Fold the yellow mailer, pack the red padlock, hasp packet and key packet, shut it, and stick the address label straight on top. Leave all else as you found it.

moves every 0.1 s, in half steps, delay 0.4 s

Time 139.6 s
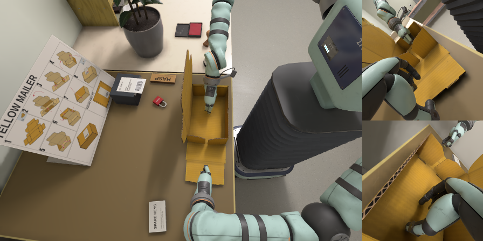C564 R517665345500600500473500404025t512511605i513561605m505536561e538588431 L507660270501599517494517402028t513489590i513432591m505463562e574625241

L503490525514500501500
R501508496 L502474519523500499500
L502464519525500497500
L503460523518500500500
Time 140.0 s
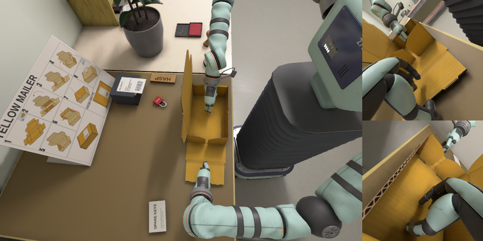C564 R517665345500600500473500404025t512511605i513561605m505536561e538588431 L507666274502598518494518402028t513489590i513432591m505463562e574628245

L504460529
L504464538t499497499
L505470544498500500500
L507474546494502499500t499497499
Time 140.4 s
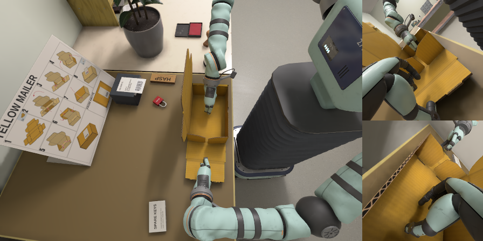C564 R517665344500600501473501404026t512509605i514559605m505536561e538588430 L507660278502595532494532406031t513491591i513432591m505463562e574629245

L503478527492500500500
L500480492490500500500t500498500
L498492463490500500500t501500500
L496518452489500502500t501501500
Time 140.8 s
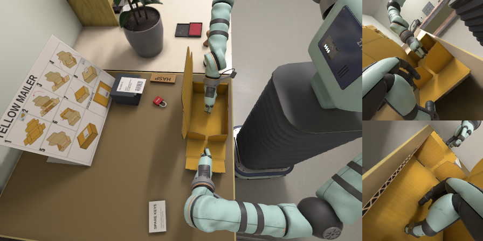C564 R517665345500600501473501404026t512509605i514559605m505536561e538588430 L508653285502595532494532405029t512490591i513432591m505463562e574628244

L494538450489500502500t501502500
L494544450488500500500
L498534463490500500500t500501500
L499514484
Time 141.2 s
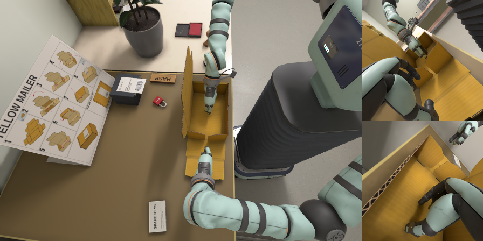C564 R517665345500600500473500404026t512510605i514560605m505536561e538588430 L508651282502597524493524403027t513488590i513432591m505463562e573626242

L501502496
hold
hold
hold
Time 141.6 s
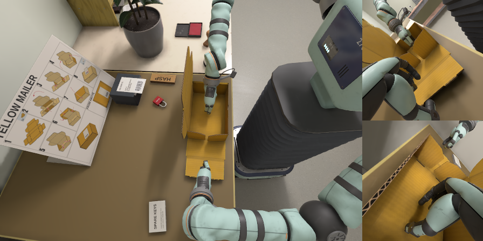C564 R517665345500600500473500404026t512510605i514560605m505536561e538588430 L507659273502598518493518402029t513489591i513432591m505463562e573625242

hold
L500498500
hold
L500498500
hold
L500498500
L500502500
L500514508
L501528516500502500500
L500534518
L502532521
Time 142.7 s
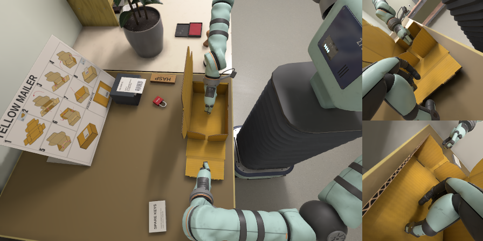C564 R517665345500600500473500404026t512510605i514560605m505536561e538588430 L507660272501599517493517402029t513489591i513432591m505463562e573625242

L503516527504500499500
L505496534512500500500e501516516
L506468532516500499500e502508509
L504442529521500498500
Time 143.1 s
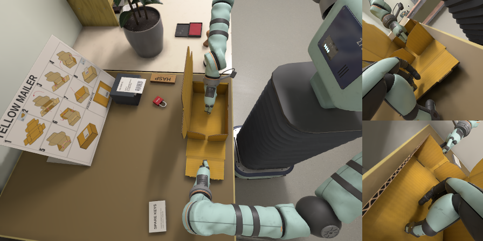C564 R517665345500600500473500404026t512510605i514560605m505536561e538588430 L507666276502598517492517402029t513489591i513432591m505463562e573628245

L504432529519500498500
L503432533515500499500
L504434540508500500500
L505438544
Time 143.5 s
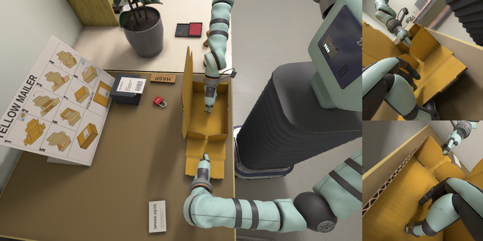C564 R517665345500600500473500404026t512510605i514560605m505536561e538588430 L508663283502596526493526404029t513489591i513432591m505463562e574631247

L506442550t499500500
L507446557
L508452561
L506462552t499499500
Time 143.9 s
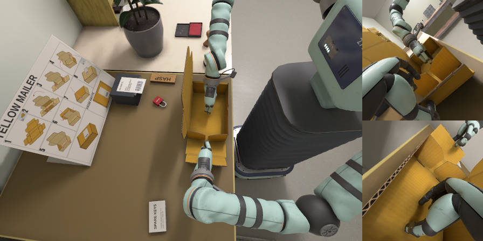C564 R517665345500600500473501404026t512510605i514560605m505536561e538588430 L508650289503594534493535406029t513490591i513432591m505463562e573628246

L499484494494500501500
L494506429485500501500e503480476
L492514400481500502500
L491516396479500502500
